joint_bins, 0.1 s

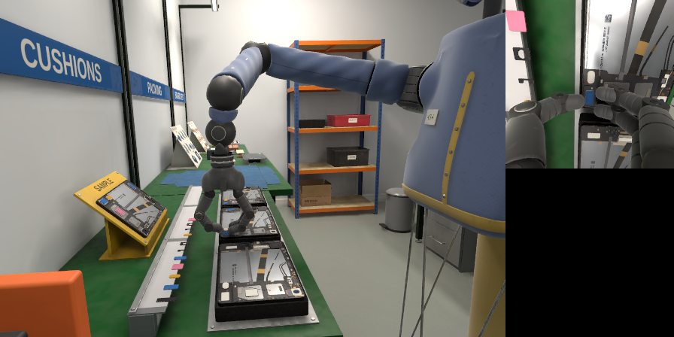R joints 107 23 -114 108 -69 10 -8, 713 -44 844, 0 0 -100, -100 -1 0, 15, tips 0 -20 158, 15 18 160, -15 18 160. Torso joints 602. Base. Camera 692 769 1163, -7 -98 -18, -100 7 -3

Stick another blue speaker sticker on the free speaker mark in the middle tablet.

128 128 128 128 128 128 128 12 128 130 128 128 126 128 128 126 128 128 128 128 128
